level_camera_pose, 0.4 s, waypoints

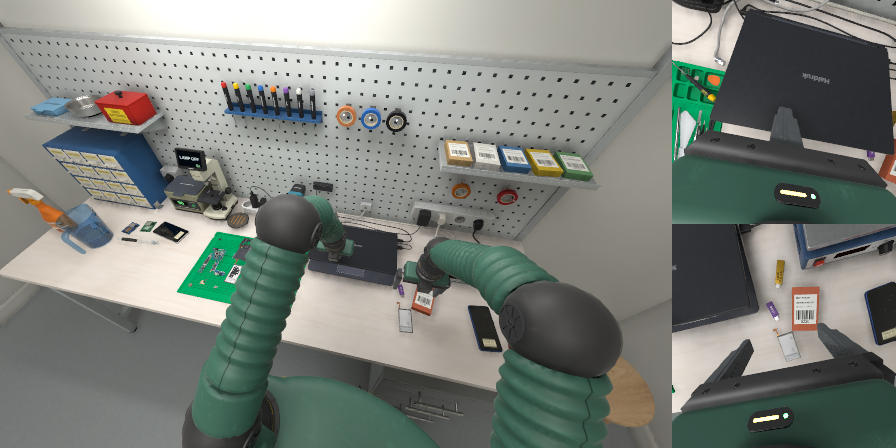R 247 731 371, 4 99 17, 98 0 -21, 110. L 9 768 522, 8 93 35, 97 0 -22, 0. Base. Camera 864, 0 75 66, 100 0 0
R562683343504599517598500479110 L502692380508593535597500478000 B500500500

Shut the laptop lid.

R562683343504599516598500479110 L502705378507594534598500478000
